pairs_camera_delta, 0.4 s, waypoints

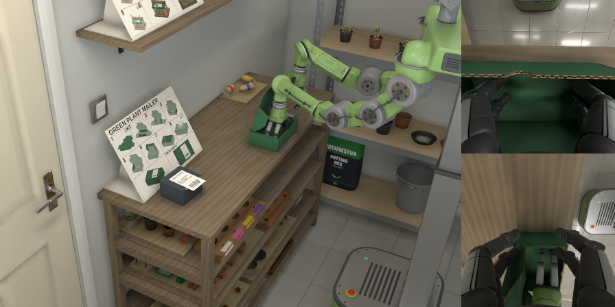R 268 -233 2550, -18 83 53, 86 39 -32, 56, tips 18 -36 146, 18 36 147, -18 36 147, -18 -42 147. L 202 -73 2476, -3 83 55, -48 47 -74, 94, tips 19 56 146, 18 -55 147, -18 -57 147, -18 57 147. Base. Camera 1306, 2 -84 -55

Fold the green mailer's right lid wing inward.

R: position x=-20 y=+21 z=-34 rotation rx=+11.4 ry=-6.1 rz=+10.8 grip=-1 index index_x=+0 index_y=+0 index_z=+0 middle middle_x=+0 middle_y=+0 middle_z=+0 ring ring_x=+0 ring_y=+11 ring_z=-1 | L: position x=+1 y=+17 z=+5 rotation rx=-1.2 ry=-0.1 rz=-0.1 grip=+4 thumb thumb_x=+0 thumb_y=+0 thumb_z=+0 index index_x=+0 index_y=-4 index_z=+1 middle middle_x=+0 middle_y=+1 middle_z=+0 ring ring_x=+0 ring_y=-2 ring_z=+1 | base forward=+0 left=+0 turn_left=+0.0
